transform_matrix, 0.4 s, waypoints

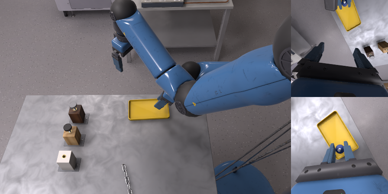R 472 140 60, 37 28 -89, 49 -87 -7, 29. L 594 179 244, 13 -8 -99, -14 99 -10, 94. Base. Camera 30 555 896, 48 -37 -80, -65 -76 -4
right matrix: 0.791 0.485 0.372 0.472 0.404 -0.872 0.278 0.140 0.459 -0.069 -0.886 0.060; gripper: 0.029
left matrix: -0.982 -0.137 0.127 0.594 -0.148 0.986 -0.081 0.179 -0.114 -0.099 -0.989 0.244; gripper: 0.094
base: 0.000 0.000 0.000

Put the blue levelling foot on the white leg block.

right matrix: 0.892 0.386 0.237 0.468 0.244 -0.850 0.467 0.136 0.381 -0.359 -0.852 0.088; gripper: 0.025
left matrix: -0.890 -0.444 0.106 0.569 -0.456 0.856 -0.243 0.176 0.017 -0.264 -0.964 0.242; gripper: 0.081
